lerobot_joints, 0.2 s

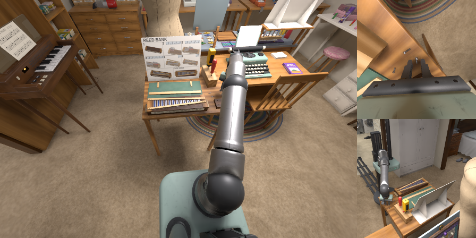R joints 19 72 -12 37 14 83 9, 680 -255 796, -14 10 -98, -58 -81 0, 22. Torso joints 453. Camera 4 143 1453, 57 -5 -82, -10 -100 0
{"j1.pos": 18.8, "j2.pos": 71.6, "j3.pos": -11.9, "j4.pos": 36.5, "j5.pos": 13.6, "j6.pos": 82.6, "j7.pos": 8.9, "grip.pos": 20, "t1.pos": 452.6}

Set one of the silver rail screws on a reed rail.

{"j1.pos": 18.8, "j2.pos": 71.6, "j3.pos": -12.0, "j4.pos": 36.7, "j5.pos": 13.7, "j6.pos": 82.3, "j7.pos": 9.4, "grip.pos": 20, "t1.pos": 452.5}
